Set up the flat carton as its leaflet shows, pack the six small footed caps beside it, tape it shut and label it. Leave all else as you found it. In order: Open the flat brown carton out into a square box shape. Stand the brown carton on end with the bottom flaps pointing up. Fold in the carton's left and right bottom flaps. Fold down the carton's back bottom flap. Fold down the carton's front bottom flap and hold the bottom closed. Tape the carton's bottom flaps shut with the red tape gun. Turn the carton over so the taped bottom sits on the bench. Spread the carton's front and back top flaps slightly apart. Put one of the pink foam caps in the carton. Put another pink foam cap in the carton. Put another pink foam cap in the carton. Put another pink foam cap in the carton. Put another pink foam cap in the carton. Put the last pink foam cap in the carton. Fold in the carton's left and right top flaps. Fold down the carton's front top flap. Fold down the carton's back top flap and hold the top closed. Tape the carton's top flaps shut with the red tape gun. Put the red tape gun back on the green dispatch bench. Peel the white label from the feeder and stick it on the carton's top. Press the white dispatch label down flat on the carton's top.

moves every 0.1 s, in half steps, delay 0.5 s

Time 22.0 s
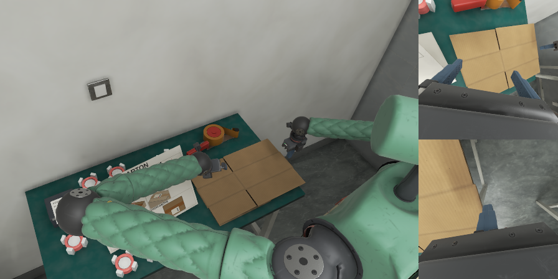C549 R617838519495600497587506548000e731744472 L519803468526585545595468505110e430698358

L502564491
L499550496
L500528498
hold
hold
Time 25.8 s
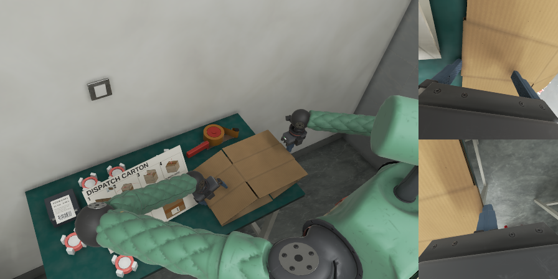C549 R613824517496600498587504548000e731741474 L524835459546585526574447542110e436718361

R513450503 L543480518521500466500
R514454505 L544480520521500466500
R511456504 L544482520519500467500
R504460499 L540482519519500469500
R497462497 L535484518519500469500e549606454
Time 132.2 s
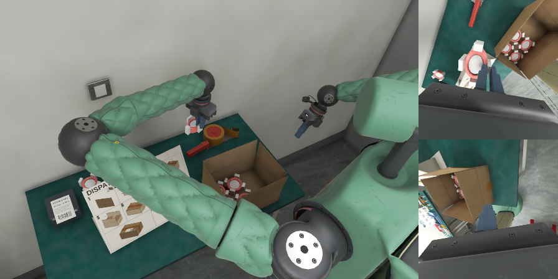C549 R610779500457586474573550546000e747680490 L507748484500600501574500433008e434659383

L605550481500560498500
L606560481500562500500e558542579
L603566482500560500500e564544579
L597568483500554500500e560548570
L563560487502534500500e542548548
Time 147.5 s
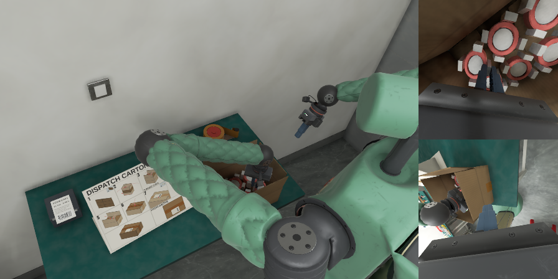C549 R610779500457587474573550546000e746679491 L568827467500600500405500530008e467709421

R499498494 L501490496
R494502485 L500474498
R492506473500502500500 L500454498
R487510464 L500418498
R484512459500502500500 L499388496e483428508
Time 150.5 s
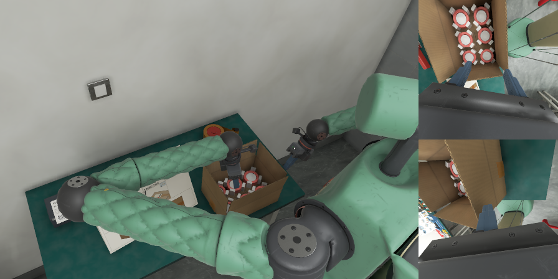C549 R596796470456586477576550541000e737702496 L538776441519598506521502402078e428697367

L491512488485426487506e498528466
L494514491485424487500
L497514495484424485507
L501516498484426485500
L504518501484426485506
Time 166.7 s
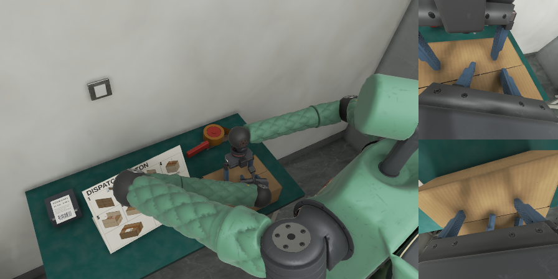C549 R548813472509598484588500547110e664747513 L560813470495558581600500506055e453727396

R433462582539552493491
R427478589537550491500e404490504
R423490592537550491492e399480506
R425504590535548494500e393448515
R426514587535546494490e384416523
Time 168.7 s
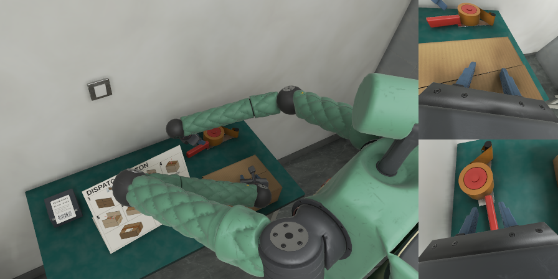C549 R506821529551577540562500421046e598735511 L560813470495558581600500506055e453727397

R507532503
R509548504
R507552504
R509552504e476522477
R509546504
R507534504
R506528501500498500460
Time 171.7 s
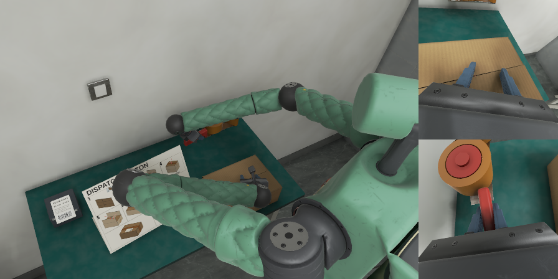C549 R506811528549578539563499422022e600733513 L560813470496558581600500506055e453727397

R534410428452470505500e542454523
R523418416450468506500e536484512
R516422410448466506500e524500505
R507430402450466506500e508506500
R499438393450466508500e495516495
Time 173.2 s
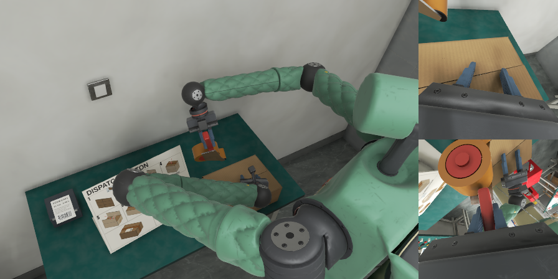C549 R513758463532582453594475521022e618717525 L560813470495558581600500506055e453727396

R486554466493494496500
R492564485501498496500
R499562496503500495500
R500546498503500495500
R500526498
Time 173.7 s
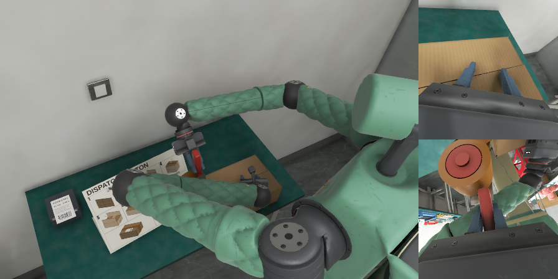C549 R504760436540566436589490545022e601731514 L559813470496558581600500506055e453728397

hold
hold
hold
hold
hold
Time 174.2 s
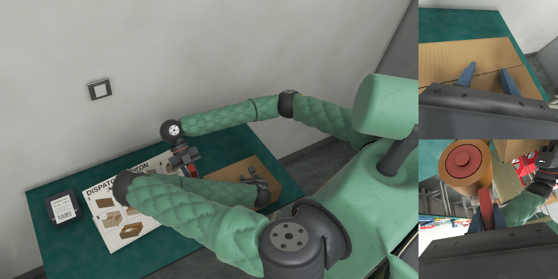C549 R502775433544564437587485547022e597739508 L560813470495558581600500506055e453728397

R504496501
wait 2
R502494500
hold
R502496500
R511504504
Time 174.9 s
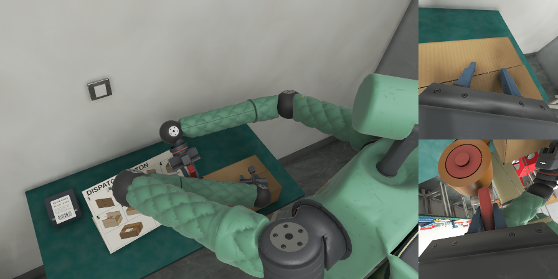C549 R502776433544564437587485547022e597739508 L559813470495558581600500506055e453728397

R522512507498500499500 L500506500
R528508512
R528500512
R523498511
R518496506
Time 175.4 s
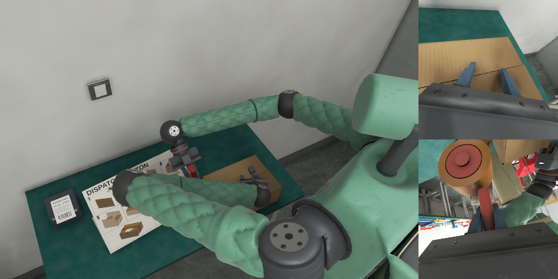C549 R502776434544564437587486547022e597739508 L559813470496558581600500506055e453728397

R515476505503500495500
R514454505503500495500
R516442506501500498500
R518442508500500500500
R526448512497502505500e521478518
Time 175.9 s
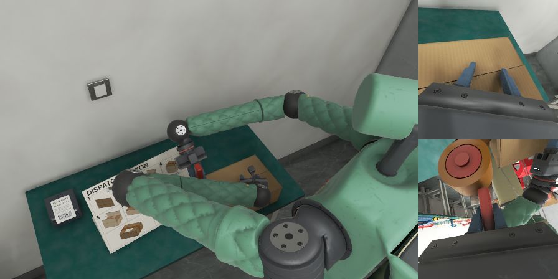C549 R508778436543563435588489547022e604741510 L559813470495558581600500506055e453727396

R535458516496502509500
R545472524495500512500
R554484528491498514500
R561494531492500516500
R565498532492500516500
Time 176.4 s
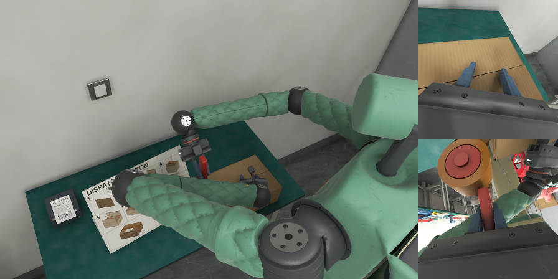C549 R511766437540564434588494547022e608738513 L559813470496558581600500506055e453727397

R558500529493500512500 L500502498
R552502527494500508500 L499498496
R537502518495500505500 L501488494e497488505
R525502509497500505500 L505476485e495484505
R515502503 L516476465e498496500
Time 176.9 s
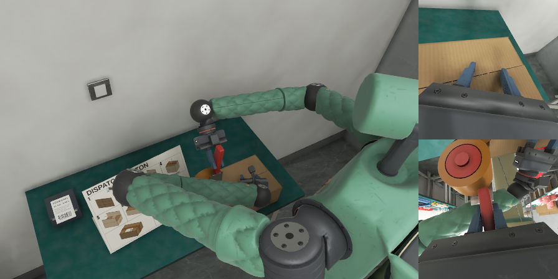C549 R523762444530564429588510547022e625737518 L560813470495558581600500506055e453727397

R513502501499500502500 L529484442e503514493
R513502501499500502500 L536496434e508526492
R513504501499500502500 L534504436e510530491
R515504505497500505500 L523516458e509526494
R520504508495500505500 L509524479
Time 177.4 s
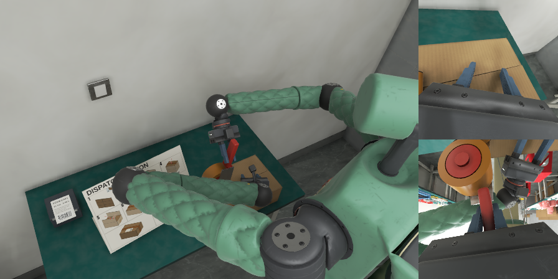C549 R534761451525562426587520546022e641737520 L560810469495559581600500506055e453726397

R534504514496500507500 L503520493e500520484
R549506523494500510500 L501512496e496520476
R577508537491500514500 L499510496e496514482
R602512550488500519500 Le496504493
R622516562487500524500
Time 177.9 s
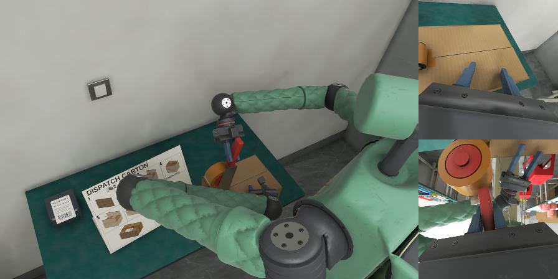C549 R538762452522562425585525545022e647737520 L567812455495559581600500506055e455732396

R624520565487498524500
R627524568487498524500
R626528565487500524500e632450467
R624530563487500524500e617444466
R627534566487500524500e607442464
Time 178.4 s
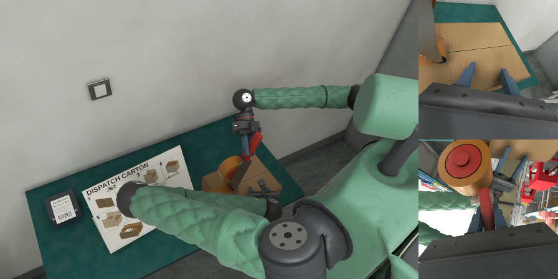C549 R556763462512557419580543542022e672736518 L568813455496558581600500506055e455737392

R622536565487500524500e589446467
R615538559489500523500
R610544556487498524500
R598544551487498524500
R577540539490500519500
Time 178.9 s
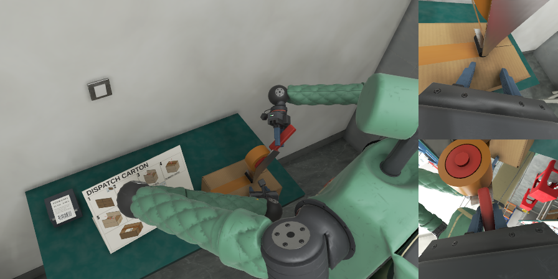C549 R589770480498546411564568534022e710724509 L568813455496558582600500506055e455737391

R561534531493500514500
R553538524493500514500
R546540522494500516500
R532544515491500521500
R516546506490498519500
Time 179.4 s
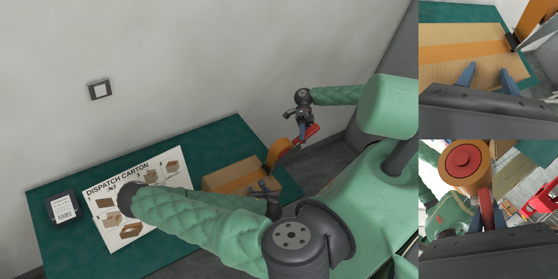C549 R618780495487531406543587523022e729712500 L568813455495558582600500506055e455737391

R501534496493498514500
R490516492496500509500
R487506491
R489504490
R492512494
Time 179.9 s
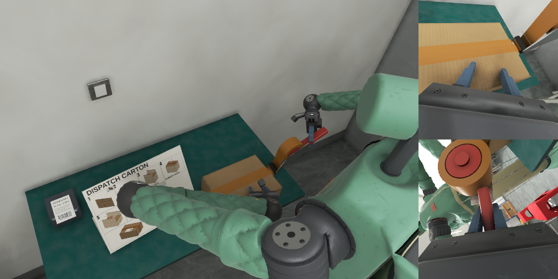C549 R630792502483522404530594516022e732713498 L568813455495558582600500506055e455737391

R493522496
R495528495
R497526495
R497516495
R499504494
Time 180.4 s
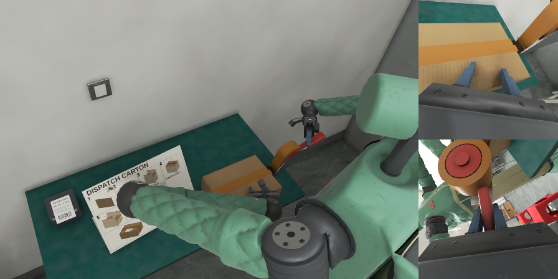C549 R628797500483519403527595514022e729719498 L568813455496558582600500506055e455737391

hold
hold
hold
R511488504499500502500
R523480511500500500500e501486506
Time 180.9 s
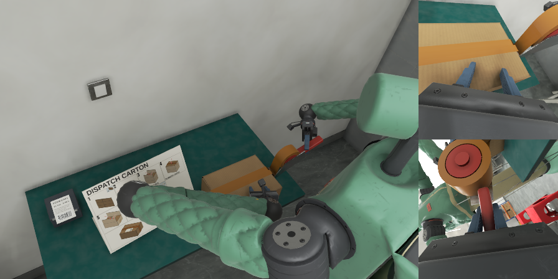C549 R628804501483519403527595515022e727723497 L568813455496558582600500506055e455737391

R533468519501500496500
R537454518502500491500
R530434513505500488500
R521418509509500486500
R514408507509500486500
R512406505508500484500
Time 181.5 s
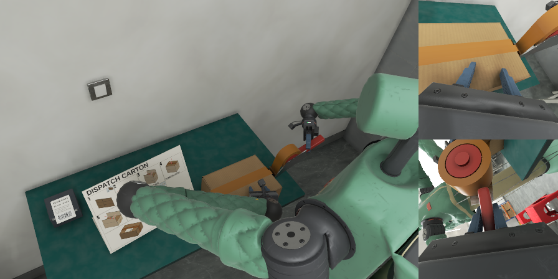C549 R630803502483520403527595515022e728721498 L568813455495558582600500506055e455737391

R511404504508500484500
R507408503508502484500 L498506499
R486434495509508486500 L495490503
R458458487513516487500 L487470505e490470509
R425466477521528483500 L461450493497502507500e469444499
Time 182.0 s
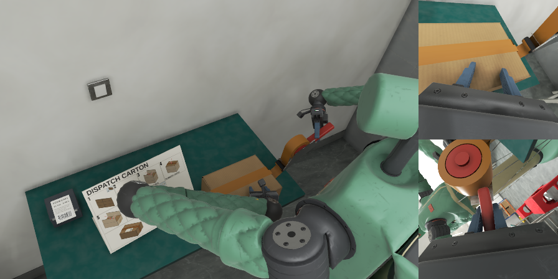C549 R637786506486529405539589521022e735705497 L568813455495558582600500506055e454737391

R398460471530538479500 L431442471499504513497e448424481
R384460470533540476500 L406444452498504517500e435416458
R381466475531540476500 L398450442498504519500e432412446
R377474482531540476500 L392454442497506521500e434406438
R376484490532540478500 L392456442497506521500e436404429
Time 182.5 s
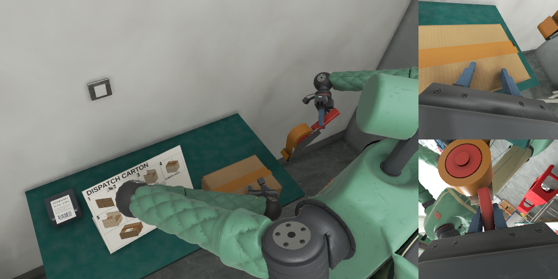C549 R635768506487541410555579528022e740692496 L567811456495559581600500506055e453734391

R378492496530538479500 L392458445496504519500e443404423
R379498500530536479500 L393460447496504519497e449406415
R375504503530536479500 L389464448497506521500e453404406
R376508505532536478500 L387468449497506521500e458404399
R379514508532536478500 L385470449497506521500e467406397
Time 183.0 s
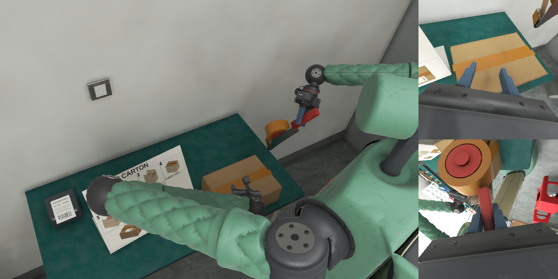C549 R606760500473570434581553523022e738692498 L543797445490559580599515501052e437713379

R381518512532534480500e343572550 L386474453498506519500
R384526515530534480500e337562543 L385478457498504519500e480448355
R391528518530534479500e335556533 L385482459496504519497e489476332
R394536521532534478500e333550525 L385486457496504519500e501488329
R395540525532534478500e329542516 L382486460499506521500e511488337
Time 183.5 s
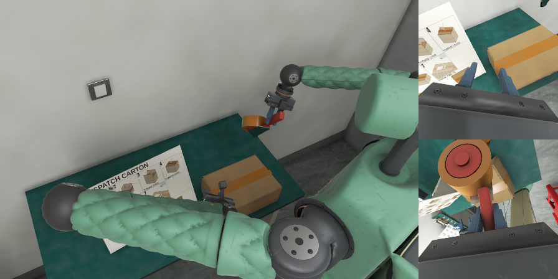C549 R574762502475591467596528503022e714712511 L514787432483559579594533495049e423688354

R400548528531536476500e331538507 L381490465497506521500e520496349
R407552530531534476500e337532498 L383492468496506519497e528514358
R410560538533536476500e337528489 L380496471497506521500e537534360
R417564538533536476500e342500492 L380500473497506523500e540542382
R428570542535536475500e347490487 L381504477497506523500e534542412
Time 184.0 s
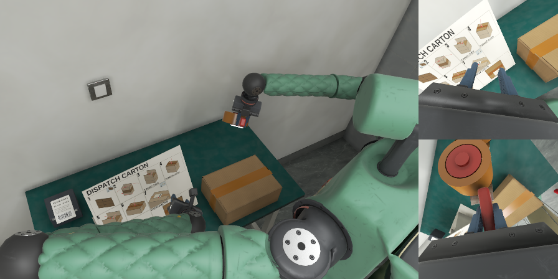C549 R545769507491600499597509476022e675728521 L483782421477558578586549490046e418675313

R435576546535536473500e349502472 L380508479497506523497e528536436
R445584546533534474500e358520458 L378512482497506523500e518522465
R453584544531532476500e367526449 L379516484497506523500e506510490
R471584534525524484500e396528453 L383520491498506525500e493506512
R487584524516514490500 L384526495496506526497
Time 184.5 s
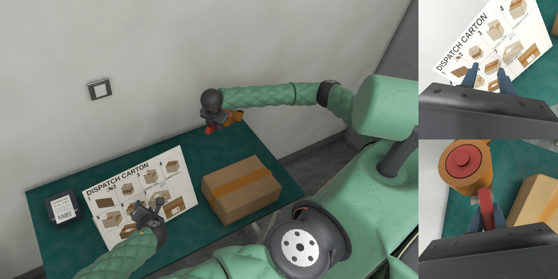C549 R520785516518595525584498446022e636734521 L450781413471555578575564483043e427680273

R504582516509506494500 L391534501496508528500
R513578511 L395542507497508530500
R516578508e470530470 L398554514495508530500
R514578507e468528469 L401562524495508530496
R512566507e468526471 L408566526497506530500
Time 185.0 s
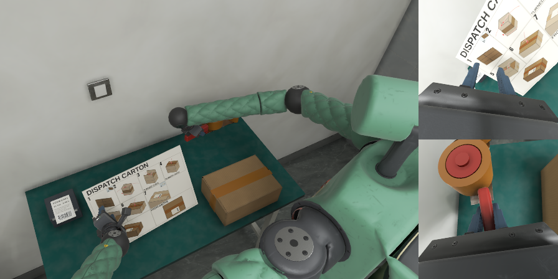C549 R506807527546580538564499423022e606737513 L417786408464550579558578477040e432685262

R511554504e471524472 L419570523496506528500e476556588
R509538502 L444570517497504521500e484554580
R506524501 L470564511499502513500e488552573
R506512501 L491560504
R506504499503500497524 L500546502
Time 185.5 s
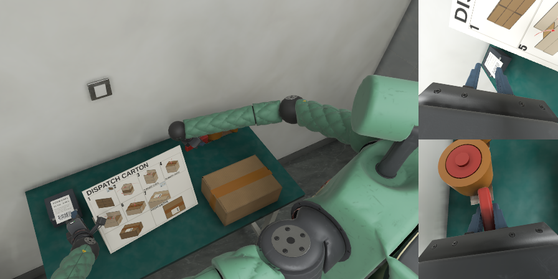C549 R507829530549578539562500422022e602745506 L388799411458543580534589470033e428692272

R504502499 L506528499
R502502500 L504508499
R502498500
R504494499
R501478498
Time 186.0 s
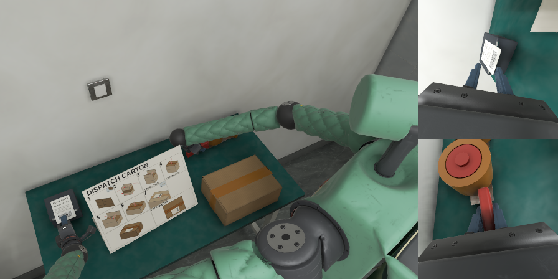C549 R509840531550577539562500422022e600749503 L374818415455537581518593467033e425704288

R497462497
R492432492
R491404488e490466517
R498392484498494500500e500458527
R511396479498488500497e518460531
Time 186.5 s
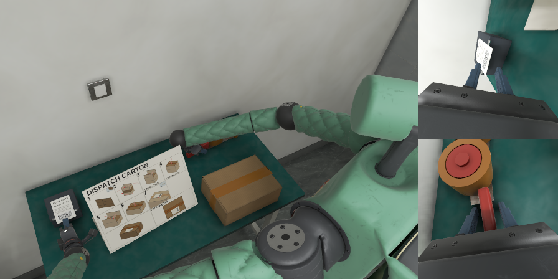C549 R509840531550577540562500422046e600750503 L374822415455537581518593468033e425706290

R540406470496474501500e549464540
R567422461496460501500e577464546
R588434456496452499500e593462546
R596442453494448499495e600460542
R597450448494444499500e605458537
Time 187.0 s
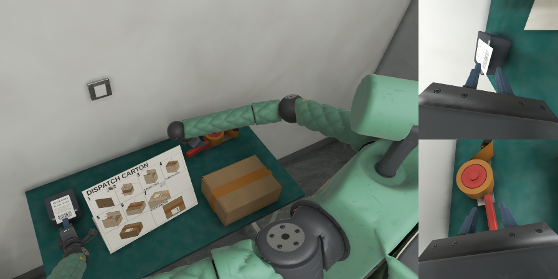C549 R507822529549577541563500423046e602743508 L374822415455537581519593468033e425706290

R597456448494444499497e606456530
R598460446494442499500e611454525
R600468445492442500497e615454518
R604474442492440500500e622452512
R603480441494440499497e624456503
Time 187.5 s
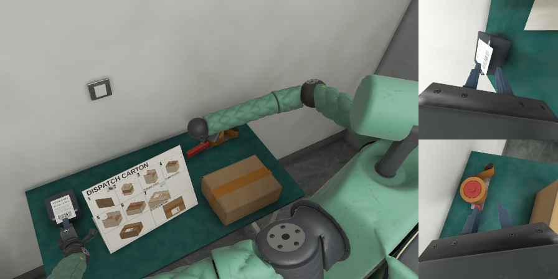C549 R523802519532579553586499450038e627732521 L374822415455537581518593468033e425706290

R603488439494440499500e628458494
R599492441494442499500e628458486
R583496451494452501500e611464482
R558498466496468501500e575474486
R532500480496482499500
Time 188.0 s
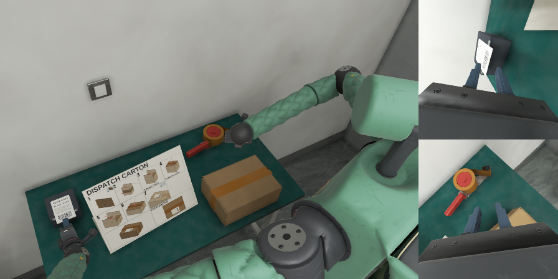C549 R548792505501582557600498500032e659719527 L374822415455537581519593468033e425706290

hold
hold
R502498501500500500500
R504498499
hold
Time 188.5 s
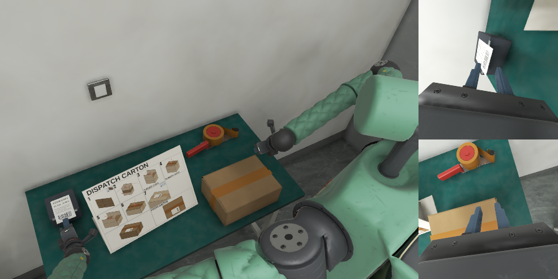C549 R571790491476584548589499545029e689709523 L375822415455537581518593468033e425707290

hold
R506500499 L506492501
L506492501
hold
hold
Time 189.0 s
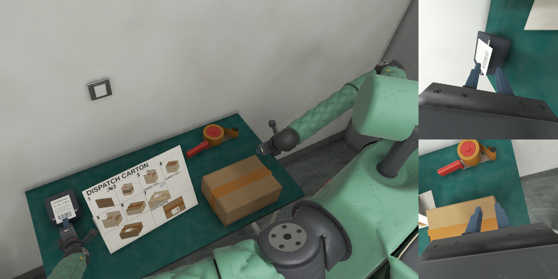C549 R572790490476585547588499547029e691708523 L374823416455537581519593467033e425707290

L497498513
L490498525
L487498532
L487496530e494510543
L489496529e494508543
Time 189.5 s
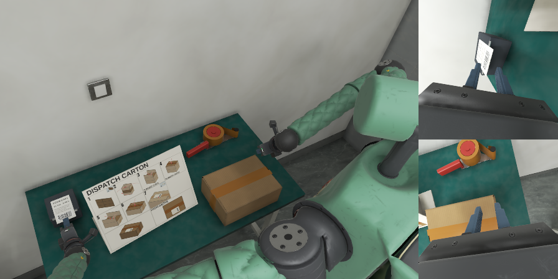C549 R572791490476585547588499547029e692709523 L375822415455537581518593467033e425706290

L487494524
L495496512
hold
L504496499
L504496499500500500467
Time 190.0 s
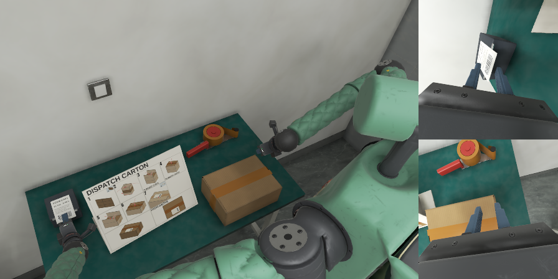C549 R572791490476585547588499547029e691709523 L372822421455537581518593468033e424708295

hold
hold
L502498501
hold
hold
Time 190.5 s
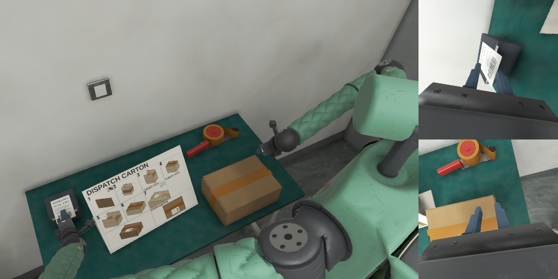C549 R572791490476585547588499547029e691709523 L370822424455537581519593468033e424708298

L502492501
L502490501
hold
L502496500
L504488499
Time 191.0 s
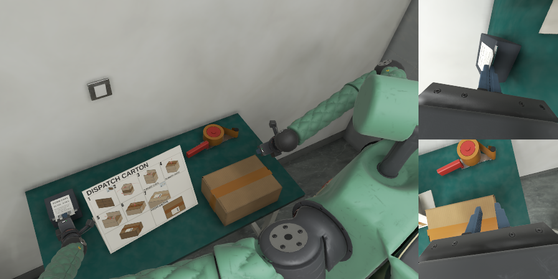C549 R572791490476585547588499547029e691709523 L370822424455538581519593467000e424708298

L505470495
L508452492
L510440489e499470478
L511426495500504500500e498464476
L515418505500510500500e497464480
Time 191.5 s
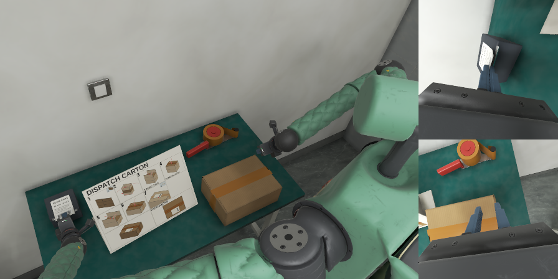C549 R572791490476585547588499547029e691709523 L370822424455538581519593467000e424708298

L519410520500518502500
L522402534499524502500
L526402541498528500500e501474485
L528404541498528500500e495468503
L532414538498526500500e491458514
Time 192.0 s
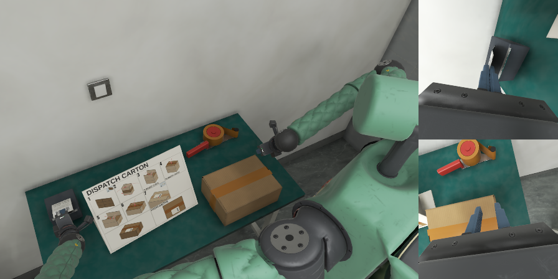C549 R572791490476585547588499547029e692709523 L371810423456538581518593467000e424701291

L535420537498524500500
L541428533500522500500e487446532
L552432537500524500500e485442543
L563430541498528500500e486436546
L576434542498530500500e488430552
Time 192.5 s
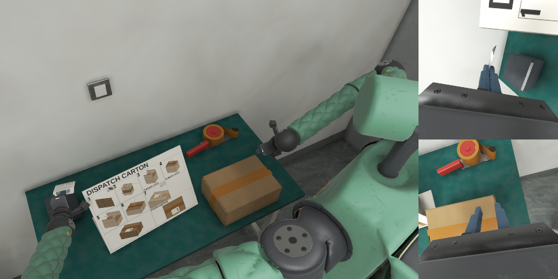C549 R572791490476585547588499547029e692709523 L376787431473538588510592463000e424692284

L588440543498530500500
L594448541498528500500
L600452542498528500500
L603462537498528500500
L608466538498528500500
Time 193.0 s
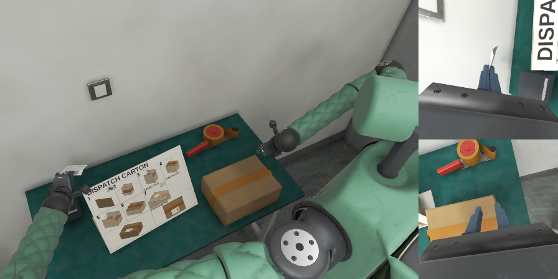C549 R572791490476585547588499547029e692709523 L387768441493539592502592461000e422677287

L607474534498526500500e495466567
L608482532498526500500
L614490528500526500500
L613496527500524500500
L613502525498522500500
